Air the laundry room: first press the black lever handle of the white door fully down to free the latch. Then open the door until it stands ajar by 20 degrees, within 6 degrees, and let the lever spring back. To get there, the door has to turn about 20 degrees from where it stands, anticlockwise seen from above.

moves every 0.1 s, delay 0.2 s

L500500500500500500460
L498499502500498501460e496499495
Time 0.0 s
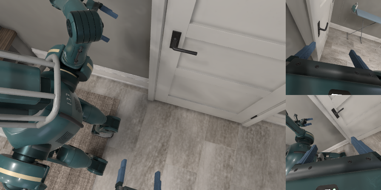C570 R496688257510543590586542471110e440717189 L468698391582552476475495403110e458634348

L494496504500494503460e490498487
L489493507501490505460e494500482
L486492509502486508464e504506481
L486492510502484509500
L487491511503484509500
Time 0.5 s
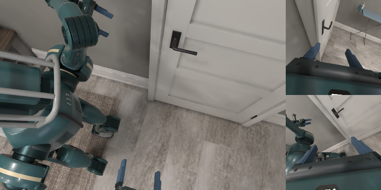C570 R496688257510543590586542471110e440717189 L464696393581557486486495401078e455634343

L487491510503485508500
L488490510503484508500e524517490
L490490509504484508500e527521491
L493491509505485509500e523521489
L494490508506485508500e521521488
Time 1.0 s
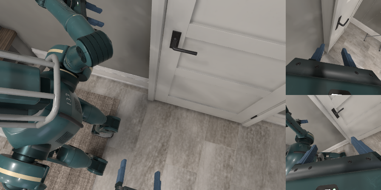C570 R496688257510543590586542471110e440717189 L457691399570570514518501402056e464641334

L495490507507485508500
L498490507507486508500
L501490506508486508500
L504491505509487508500
L508491503510487507500e526542493
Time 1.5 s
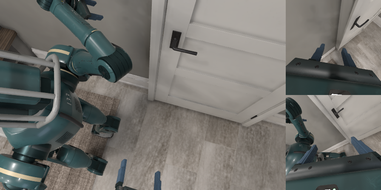C570 R496688257510543590586542471110e440717189 L454685403551576541544518412056e477654328

L513493501511488507500e528550495
L517495500512489507500e524555493
L522497498514490507500e518562492
L529499495515492506500e518573500
Re500499500 L536504492515494506500e512579505
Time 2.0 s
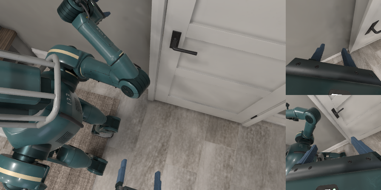C570 R496688257510543590586542471110e440717189 L461681404527570566558543431056e491679323

L542510490515497506500e499582499
L546515487514500505500e487578496
L546519485513503505500e479570497
L544523485511505505500e475560498
L543526484509507504500e477554509
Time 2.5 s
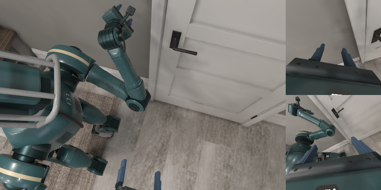C570 R496688257510543590586542471110e440717189 L483685398515549586557566452056e493722323

L542528483507509504500e478548516
L541532483505510505500e475540510
L539534483504511505500e472533503
L537536482503512504500
L536538482501514505500e473525504
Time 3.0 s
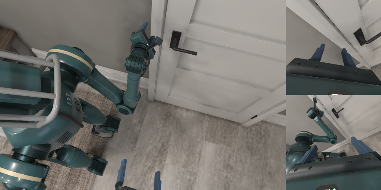C570 R496688257510543590586542471110e440717189 L506701389525537590544578455056e479751327

L534540483500515506500e479524515
L530539484499514505500e480521515
L525535485498513505500e481515506
L520529487498512505500
L514522491499509504500
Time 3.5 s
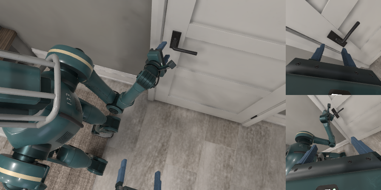C570 R496688257510543590586542471110e440717189 L525722380543539581524582448056e465766331

L508514495499505502500
L503506498
hold
hold
L512500503501504502489
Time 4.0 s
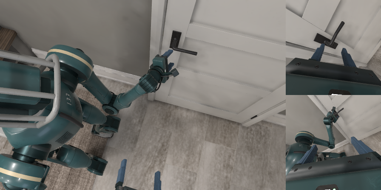C570 R496688257510543590586542471110e440717189 L530730376550542576514582445056e460769332

L524502506501508505500
L531505510502510507500
L533508513502511508500
L533511516502512508500
L531514518502512508500
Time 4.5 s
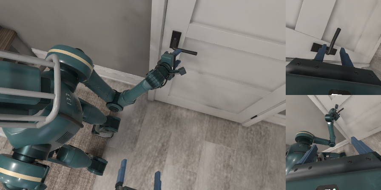C570 R496688257510543590586542471110e440717189 L541732380555545570500584446045e464767335

L526514518501508505500
L519512516500503502460
L512508512500501500460
L507505507500501500460
L503503503500500500467
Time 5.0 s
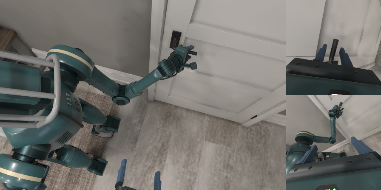C570 R496688257510543590586542471110e440717189 L555739389559550563485584448038e471766343

hold
hold
hold
hold
hold
L500499501
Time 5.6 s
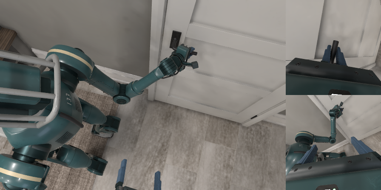C570 R496688257510543590586542471110e440717189 L556740390559550563483584449017e471766344

hold
L500498501
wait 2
L499503502503501503500
L499508502506502508500
L498514502508503512500e498504510
L496517502509504515500
L495518503509504516500
